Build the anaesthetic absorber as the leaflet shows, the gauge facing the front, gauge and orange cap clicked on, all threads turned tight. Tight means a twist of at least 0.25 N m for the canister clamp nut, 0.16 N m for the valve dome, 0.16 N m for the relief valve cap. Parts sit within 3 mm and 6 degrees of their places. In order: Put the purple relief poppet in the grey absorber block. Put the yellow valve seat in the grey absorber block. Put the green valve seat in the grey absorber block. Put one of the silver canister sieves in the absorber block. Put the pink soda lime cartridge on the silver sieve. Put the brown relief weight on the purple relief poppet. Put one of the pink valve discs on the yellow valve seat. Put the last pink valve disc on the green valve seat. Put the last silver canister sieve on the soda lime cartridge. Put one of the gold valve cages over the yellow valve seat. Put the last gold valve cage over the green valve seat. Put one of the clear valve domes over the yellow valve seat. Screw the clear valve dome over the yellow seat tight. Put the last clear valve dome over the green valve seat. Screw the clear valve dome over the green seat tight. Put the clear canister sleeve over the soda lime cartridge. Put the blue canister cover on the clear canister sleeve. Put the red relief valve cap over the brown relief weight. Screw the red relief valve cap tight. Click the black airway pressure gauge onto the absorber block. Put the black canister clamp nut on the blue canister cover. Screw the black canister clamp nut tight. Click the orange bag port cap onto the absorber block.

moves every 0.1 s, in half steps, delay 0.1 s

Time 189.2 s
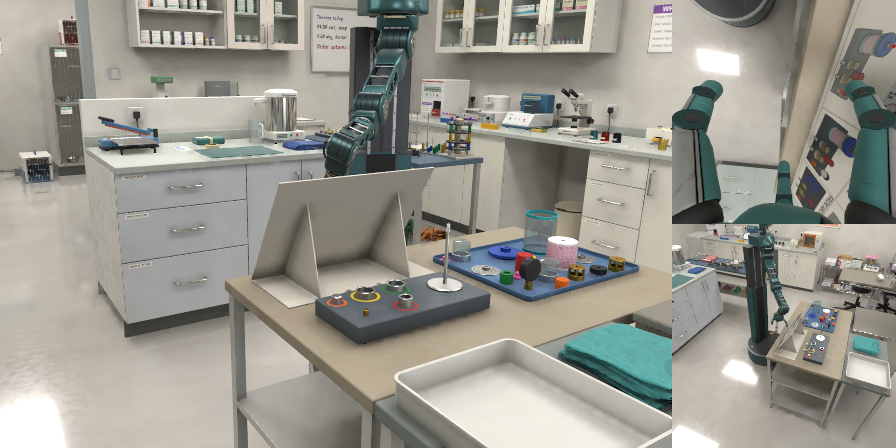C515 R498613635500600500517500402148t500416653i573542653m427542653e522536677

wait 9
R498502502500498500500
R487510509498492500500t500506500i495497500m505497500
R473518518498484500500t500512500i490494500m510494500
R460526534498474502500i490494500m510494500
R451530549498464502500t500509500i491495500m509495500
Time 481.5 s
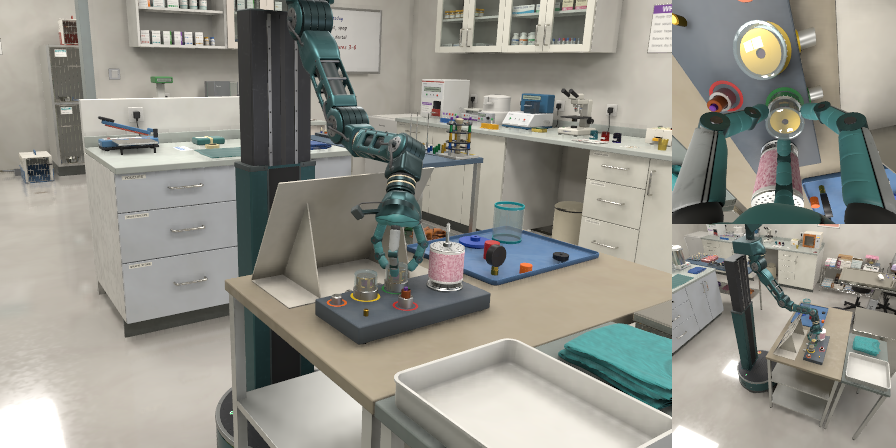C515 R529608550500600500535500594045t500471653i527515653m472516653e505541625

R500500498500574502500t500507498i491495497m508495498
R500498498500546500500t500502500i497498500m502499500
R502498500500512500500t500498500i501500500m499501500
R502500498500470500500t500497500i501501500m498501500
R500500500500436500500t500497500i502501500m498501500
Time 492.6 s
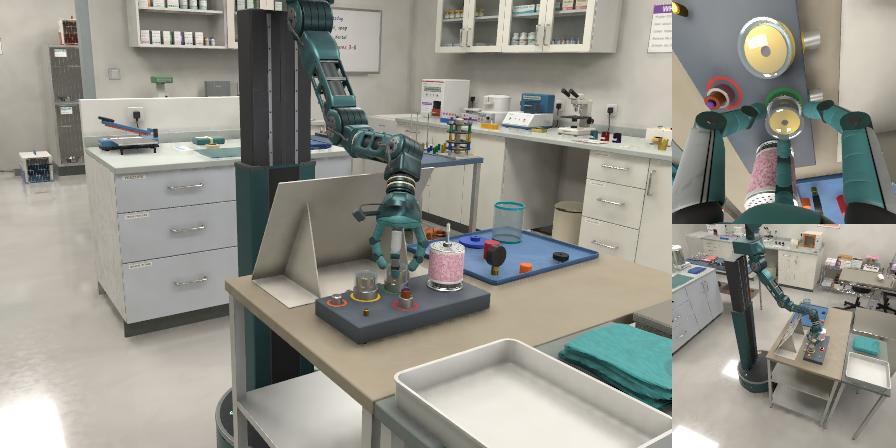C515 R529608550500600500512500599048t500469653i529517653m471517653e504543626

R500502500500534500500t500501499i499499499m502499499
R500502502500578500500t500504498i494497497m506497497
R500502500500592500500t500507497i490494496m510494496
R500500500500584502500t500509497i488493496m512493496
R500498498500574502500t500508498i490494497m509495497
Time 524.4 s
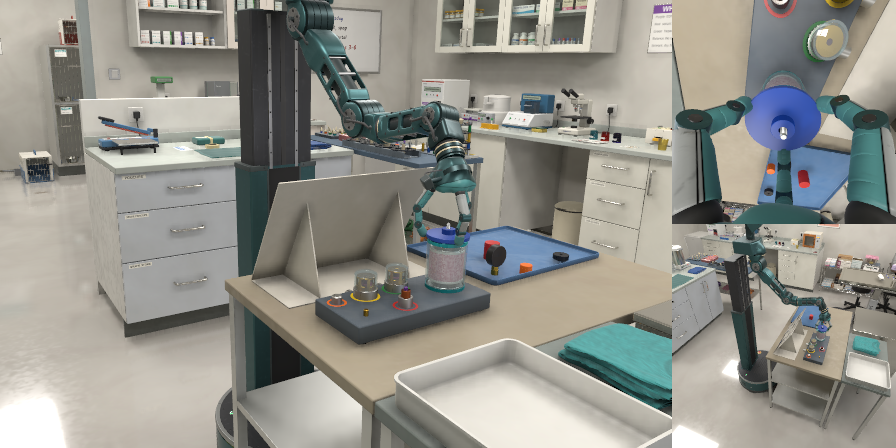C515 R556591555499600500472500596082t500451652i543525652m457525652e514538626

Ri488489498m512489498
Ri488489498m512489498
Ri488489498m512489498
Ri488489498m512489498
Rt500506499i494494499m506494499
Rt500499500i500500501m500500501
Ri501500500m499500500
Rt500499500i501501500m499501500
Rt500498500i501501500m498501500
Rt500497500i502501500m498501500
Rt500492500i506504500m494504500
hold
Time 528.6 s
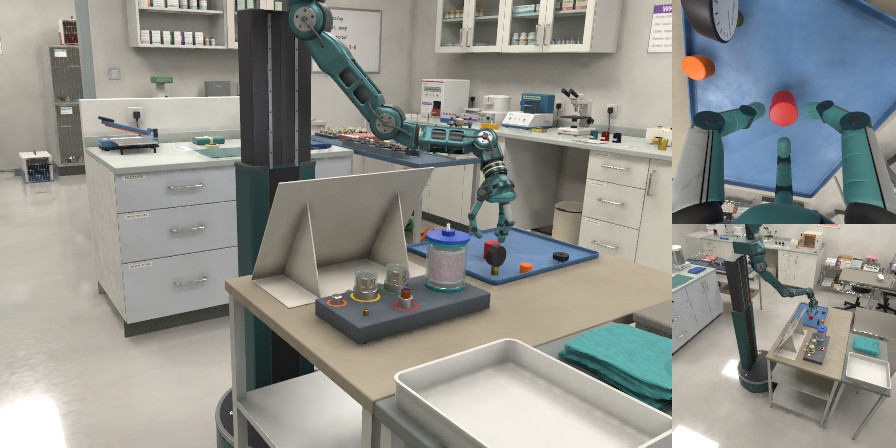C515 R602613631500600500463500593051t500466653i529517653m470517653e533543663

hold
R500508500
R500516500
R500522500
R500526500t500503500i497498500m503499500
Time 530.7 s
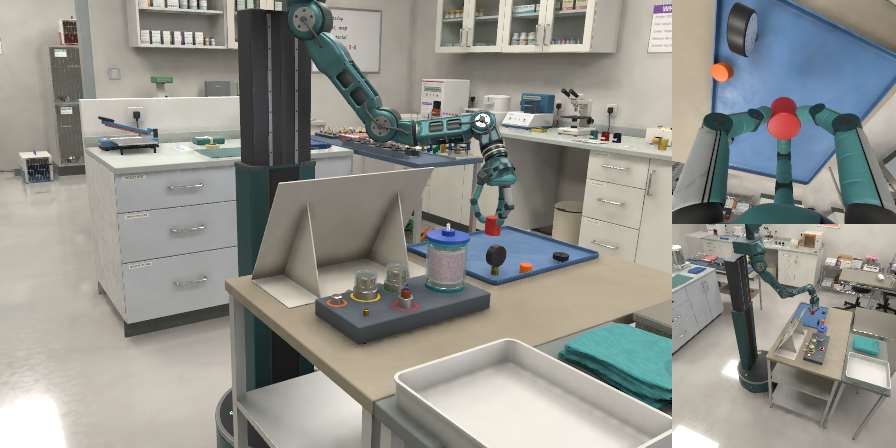C515 R600598626500600500461500592033t500475652i521512652m478513652e530545661

R477406447500492502500
R477408445500492502500
R477410443500492500500
R475412442500492500500
R473412442500490502500
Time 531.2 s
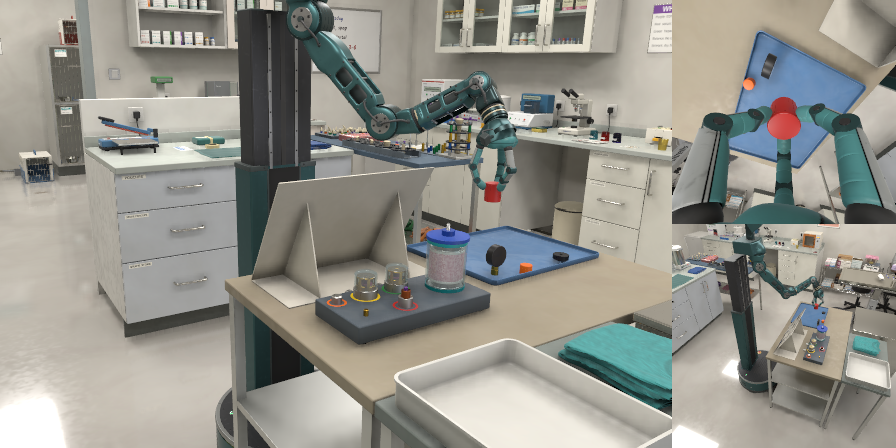C515 R594574612500600500454501589033t500475652i521512652m478513652e531542653

R473412442502490502500
R475412442502492500500
R475416442500492500500
R477426449500492500500
R482438459500494500500
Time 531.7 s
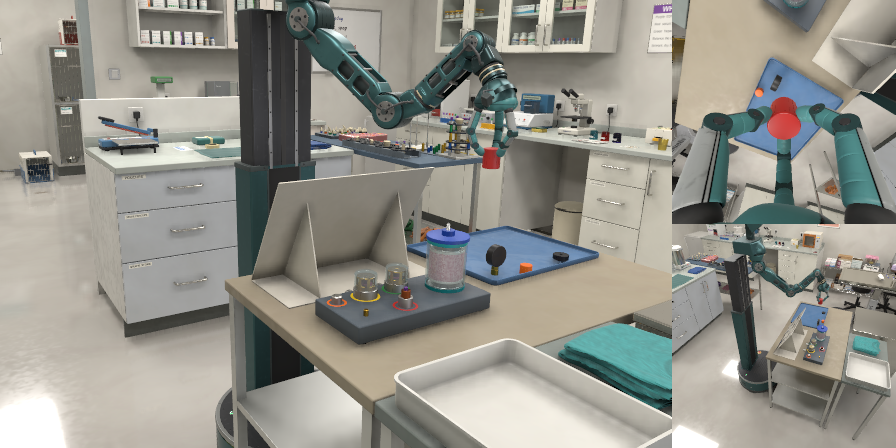C515 R587550597500600500447500585033t500475652i521512652m478513652e534533640

R488452469500496500500
R489466479
R495482490500498500500
hold
hold
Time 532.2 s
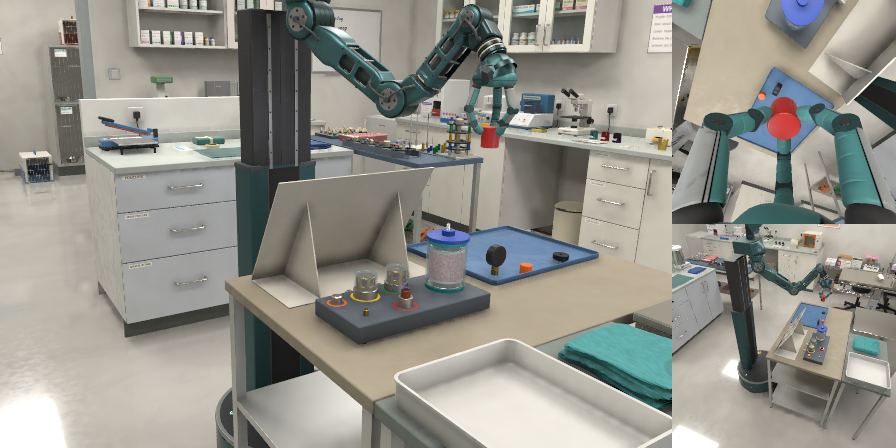C515 R584539589500600500444500583033t500475652i521512652m478513652e535526633

hold
B500500499
B499500494
B498500488
B497500481
B497500475
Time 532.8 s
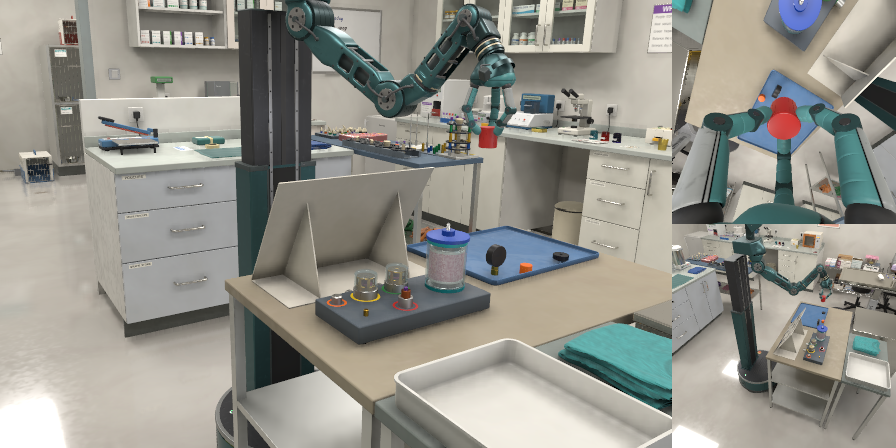C515 R581539587500600500445500584033t500475652i521512652m478513652e534526632

R498500498 B496500468
R498500498 B495500462
R498500498 B494500457
B493500452
B492500447
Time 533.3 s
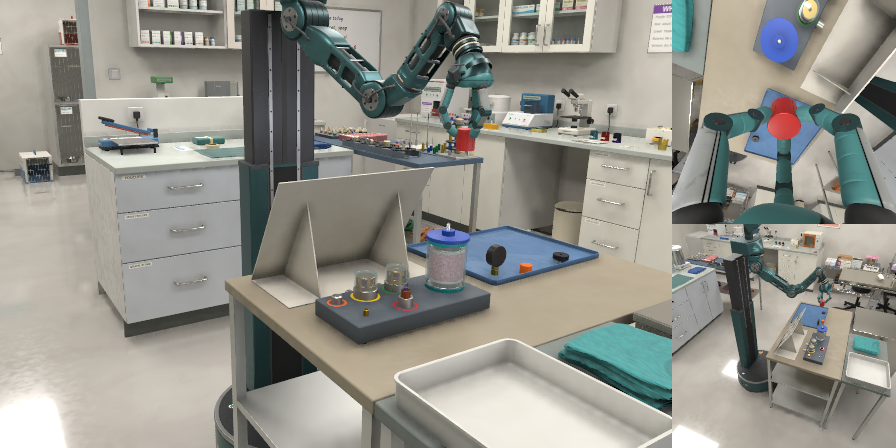C515 R565539574500600500457500590033t500475652i521512652m478513652e525526626

B492500441
R498498500 B492501436
B491501432
B490501429
B489501426
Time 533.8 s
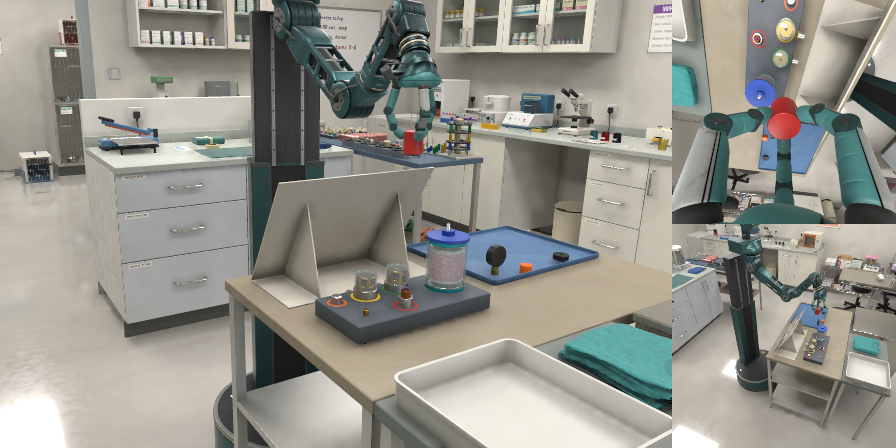C515 R532539559500600500479500598033t500475652i521512652m478513652e507526619

B489501423
B489501420
R498500502 B489501417
B488501416
B488501414
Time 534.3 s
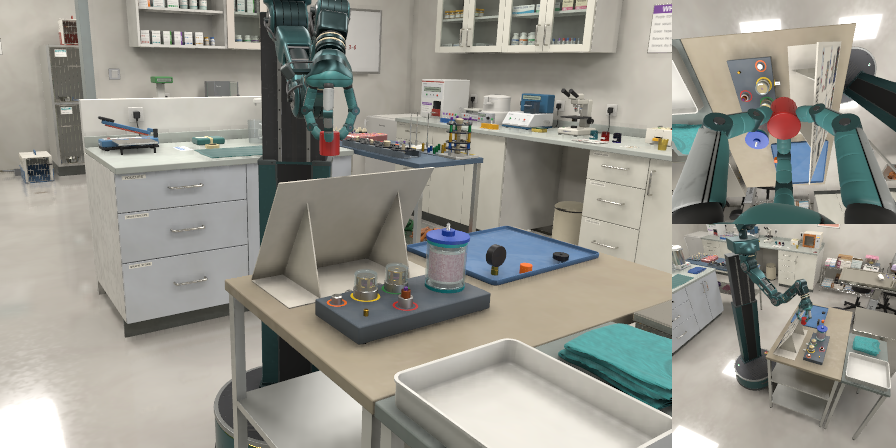C515 R488539552500600500509500600033t500475652i521512652m478513652e481526616

B488501414
B488501413
B488501413
B488501414
B488501415
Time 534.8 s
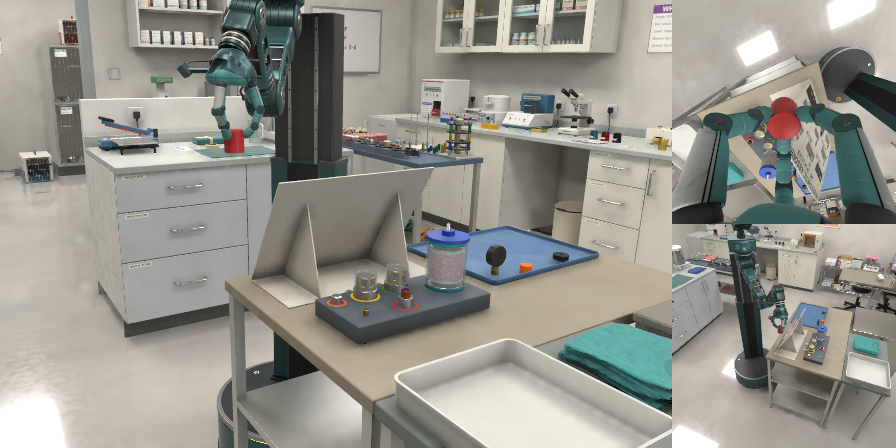C515 R439539559500600500540500592033t500475652i521512652m478513652e454526622

B489501417
B489501419
B489501422
B489501425
R502498500 B490501428
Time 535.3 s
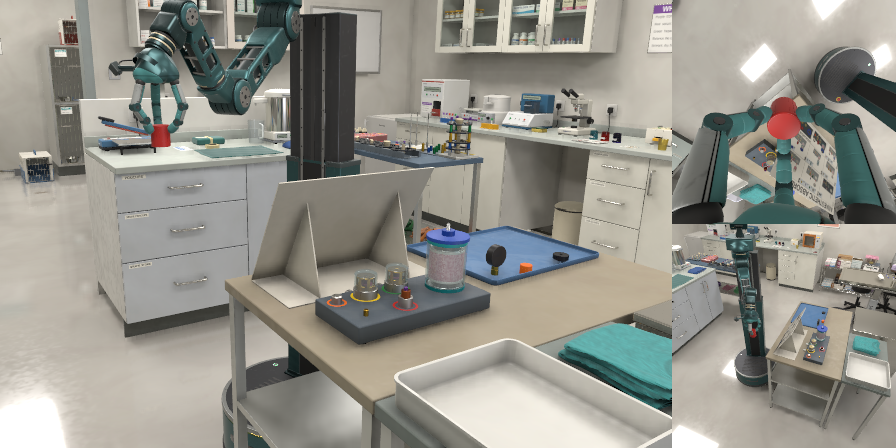C515 R401539577500600500563500577033t500475652i521512652m478513652e430526635

B491501432
B492501436
B492501441
B492501445
R502500498 B493501451
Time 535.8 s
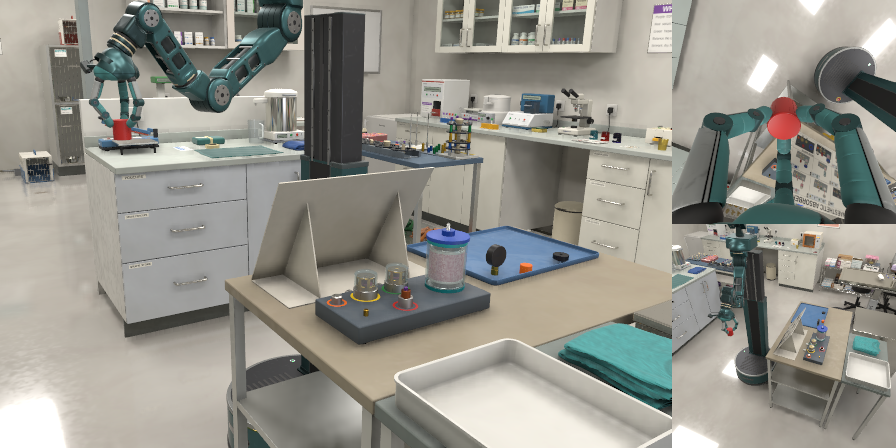C515 R372539601500600500580500559033t500475652i521512652m478513652e415526651

Rt500513495i482488490 B494501456
B495501462
B496501467
B497501474
R500500498 B497501480
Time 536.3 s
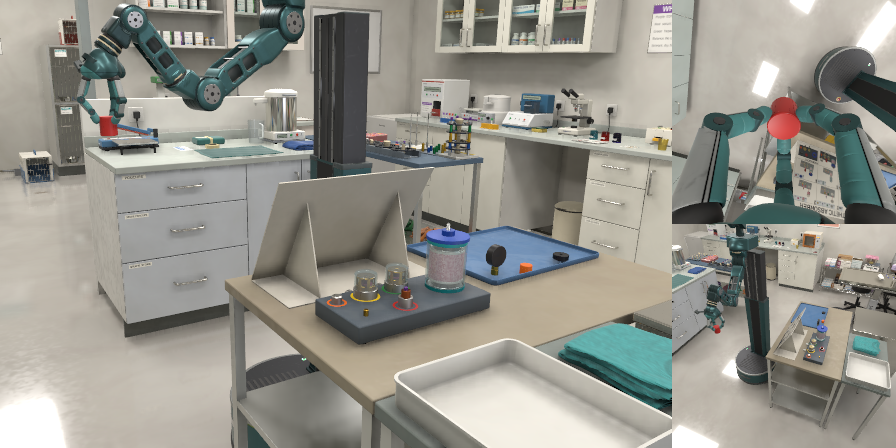C515 R357539621500600500589500545033t500475652i521512652m478513652e408526662

B498501486
R502500498 B499501492
B502501498
B507501501
B515501502
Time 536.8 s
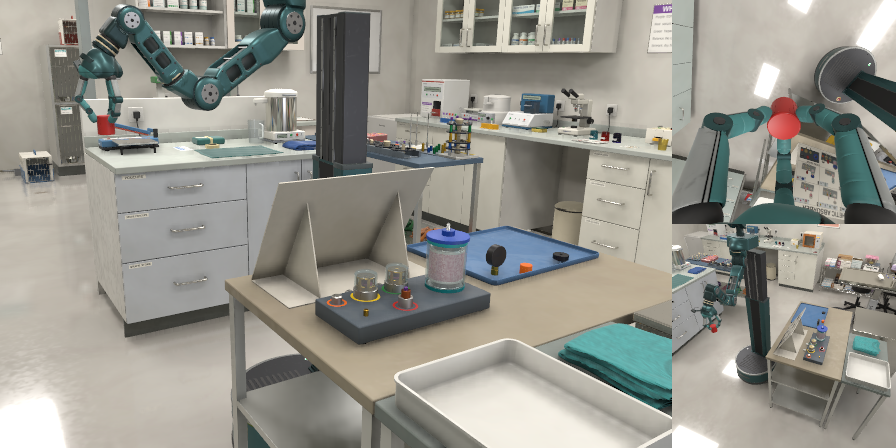C515 R355539625500600500591500542033t500475652i521512652m478513652e406526666

R496502498 B523501502
B531501501
B538500500
B544500501
B550500504
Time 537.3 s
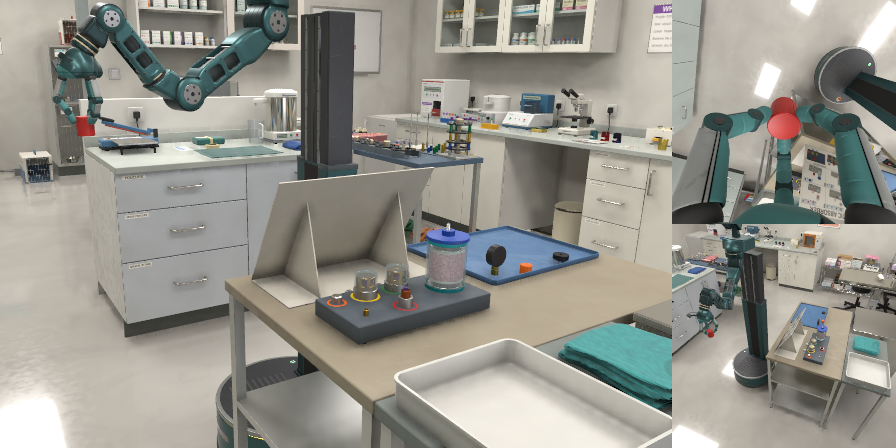C515 R343539615500600500590500545033t500475652i521512652m478513652e395526658

B556500506
B561500507
Ri482488490m517489491 B565500509
Ri482488490m517489491 B568500510
Ri482488490m517489491 B570500511
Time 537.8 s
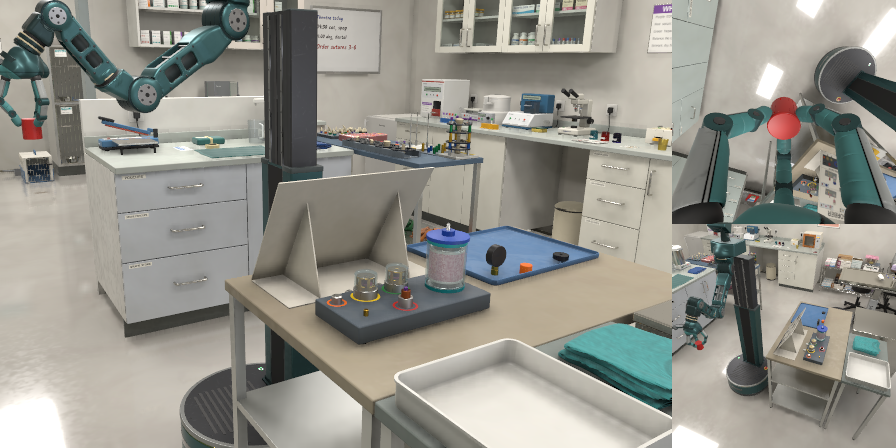C515 R319539596500600500588500548033t500475652i521512652m478513652e370526642

Ri482488490m517489491 B572500512
Ri482488490m517489491 B573500513
Ri482488490m517489491 B573500513
Ri482488490m517489491 B572500514
Ri482488490m517489491 B570500514
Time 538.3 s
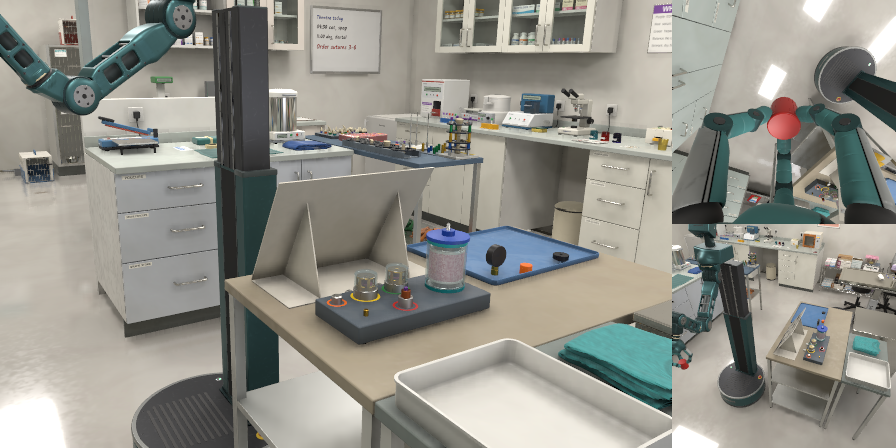C515 R293539574500600500586500551033t500475652i521512652m478513652e340526620

Ri482488490m517489491 B567500514
Ri482488490m517488491 B563500514
Ri482488490m517488491 B559500513
Ri482488490m517488491 B554500512
Ri482488490m517488491 B548500510
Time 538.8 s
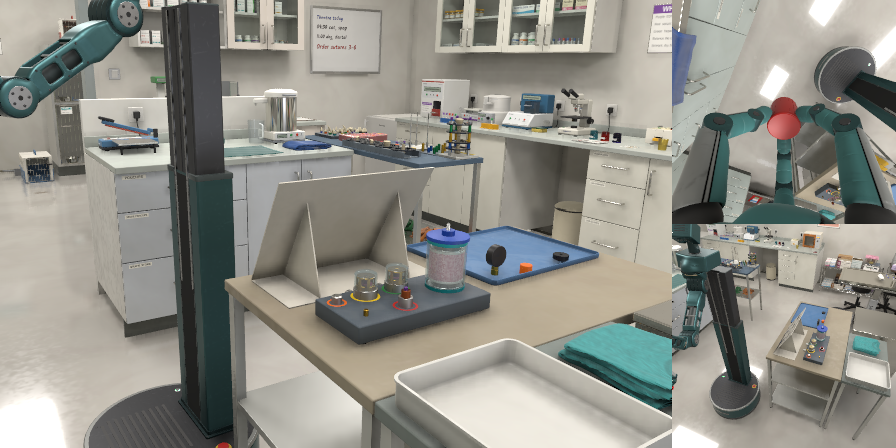C515 R266539548500600500583500556033t500475652i521512652m478513652e313526598

Ri482488490m517488491 B541500509
Ri482488490m517488491 B535500508
Ri482488490m517488491 B528500506
Ri482488490m517488491 B520500504
Ri482488490m517488491 B512500503
